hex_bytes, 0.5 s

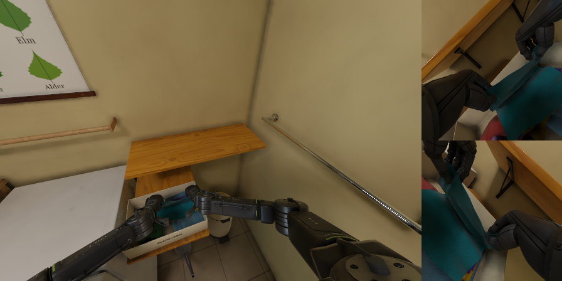R -109 665 422, -17 95 25, -55 -31 78, 0, tips 13 40 102, 18 47 105, 3 46 104, -11 42 102, -24 44 92. L -236 642 363, -2 95 30, 9 30 -95, 0, tips 13 -42 101, 17 -49 105, 4 -46 104, -11 -44 102, -23 -45 92. Base. Head -20 35. Camera 751, 0 58 81, 100 0 0

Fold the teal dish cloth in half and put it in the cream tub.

80F7CA81D7E780F805FFF8008008008008008008008008008008008008008008007FE83782181A8047FFFFF800800800800800800800800800800800800800800800800800800800800
